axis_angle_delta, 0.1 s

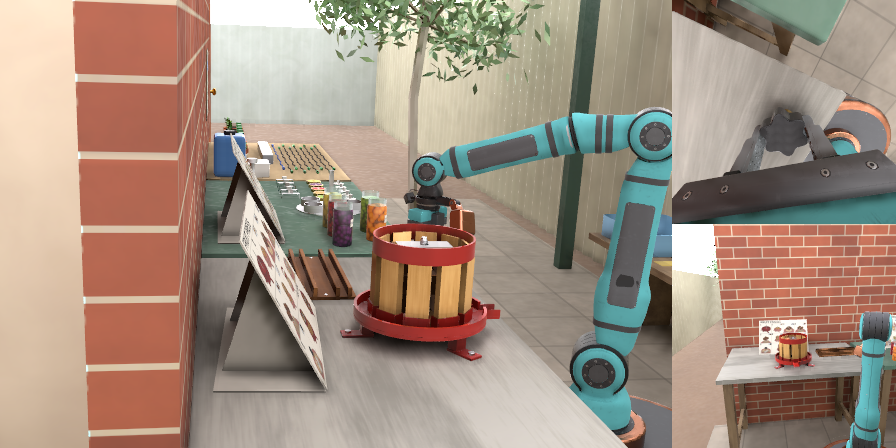R 459 -254 33, 0 0 -100, -84 -54 0, 50. Camera 1168 1720 594, -22 -95 -23, -98 22 4

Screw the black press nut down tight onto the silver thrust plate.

position: 0.0 0.0 0.3; rotation: 0.53 0.85 0.00 0.1; gripper: 3.9
